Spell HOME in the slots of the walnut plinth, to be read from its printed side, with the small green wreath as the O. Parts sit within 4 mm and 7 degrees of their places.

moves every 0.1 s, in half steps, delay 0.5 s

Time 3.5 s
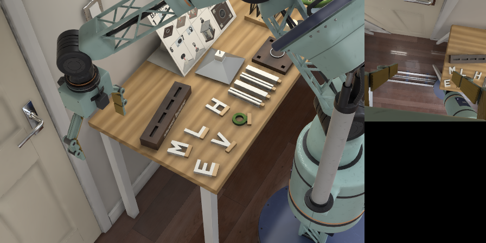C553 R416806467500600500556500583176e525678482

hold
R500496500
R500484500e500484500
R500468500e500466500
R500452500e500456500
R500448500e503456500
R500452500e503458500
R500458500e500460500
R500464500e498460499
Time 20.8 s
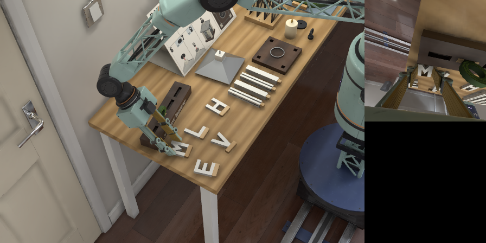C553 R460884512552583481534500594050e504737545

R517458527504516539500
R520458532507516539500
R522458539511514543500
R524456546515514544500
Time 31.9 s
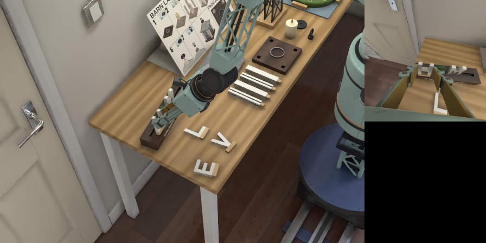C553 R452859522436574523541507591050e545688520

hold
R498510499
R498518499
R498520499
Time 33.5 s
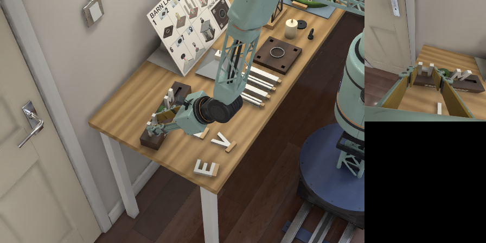C553 R449865521430564532541500591050e540699512

R500500500
hold
R500504500
R500512500
R500516500
R500510500
R500504500500502500510
R500504500498502499506
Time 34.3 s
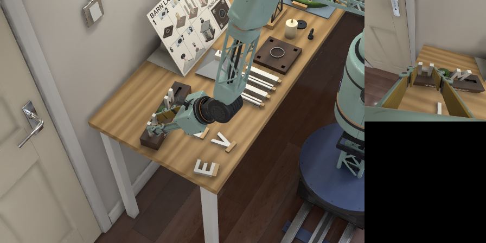C553 R449865521430564532542500591050e539699512

R500502500498500499500
hold
R505494497
R516484493
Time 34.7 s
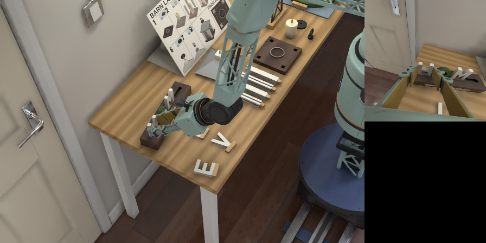C553 R449868521430564532542500591050e538701511

R520480491493500496500
R516486490481498489500
R513494490468498479509
R520496483459496471500
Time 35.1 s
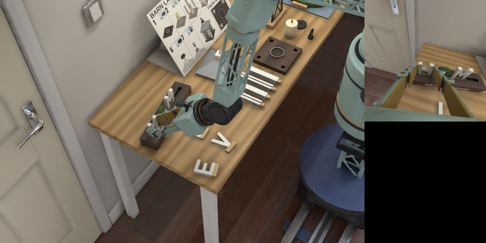C553 R449868521430564532542500591057e539700511

R529496475454496465500
R534500468452494458500
R533500470461492462500
R521500481475492474500
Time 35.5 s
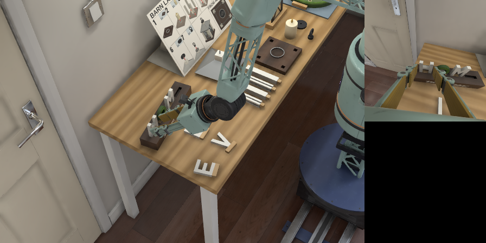C553 R453865519433570526542506591057e543692517

R510498485483494483500
R506498487486496489500
R507500488489496488500
R508500491490498490500
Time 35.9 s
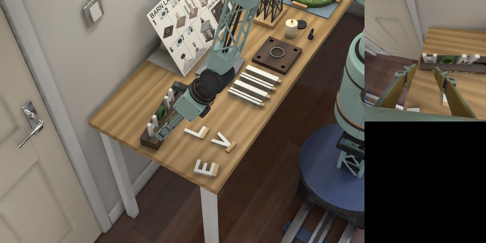C553 R459865513452588501544523587066e545683532

R507502495492498488500
R508500491493498489500
R507500488493498489500
R507500488493498489500
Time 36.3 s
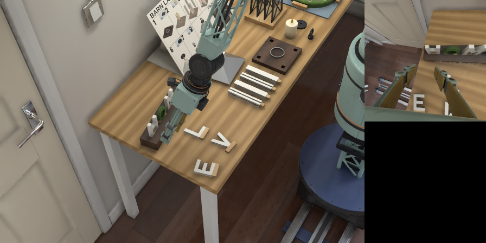C553 R462865510462592490544527586066e545682537

R517504480487494481500
R531508463480490465500
R541510451476486451500
R545514452478482445500
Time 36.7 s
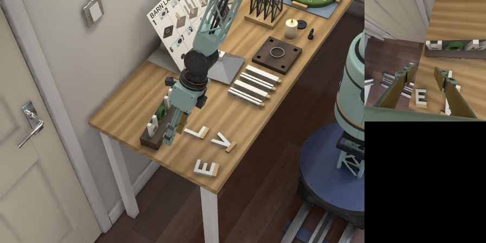C553 R464865509469594485545528585066e544682539

R543516455482480443500
R537518458488478443500
R532518464492476444500
R527518473497476448500
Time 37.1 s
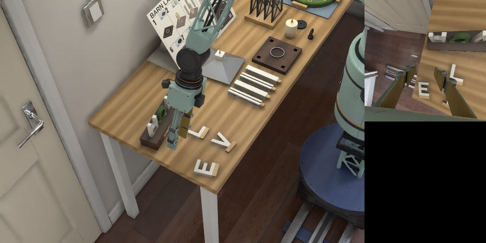C553 R469867503487596475546528584066e538686542

R520516483501478454500
R513514487504480464500
R506510492505486473500
R504508495503490481500
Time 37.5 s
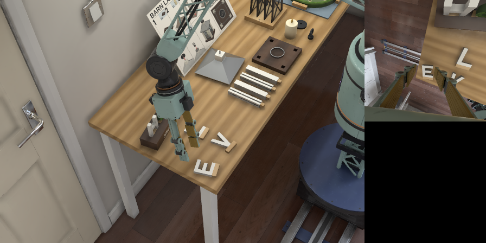C553 R478870493529590468543518589066e524705539

R503506497502494488500
hold
hold
hold
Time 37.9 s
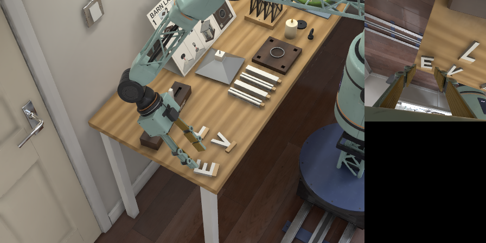C553 R482872490558578478532503595066e513725533

hold
hold
R500526500
R500550500
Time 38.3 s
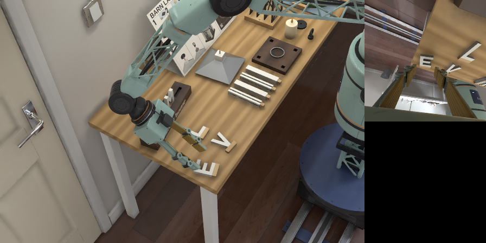C553 R482873490564574481529499596066e511730531

R500554500
R500536500
R500522500
R502514501499502502478
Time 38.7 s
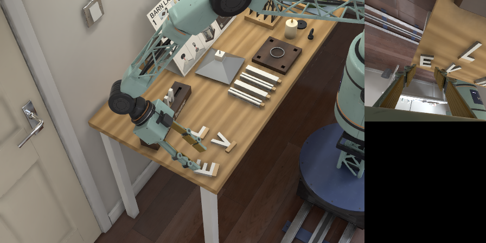C553 R482875490564575481529500596066e510731531

hold
R500500500502500501500
hold
hold
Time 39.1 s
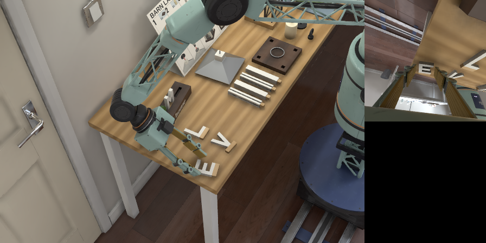C553 R482883490565574481529500596066e508738530

hold
R499500502499500502500
R500494503498502509500
R499486504499506517504
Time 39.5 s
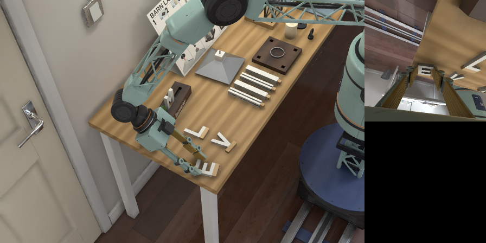C553 R482884490564574481529500596051e508738530

R499474514499510530500
R495466527498514537500
R497460544501516543500
R495460556504516542500
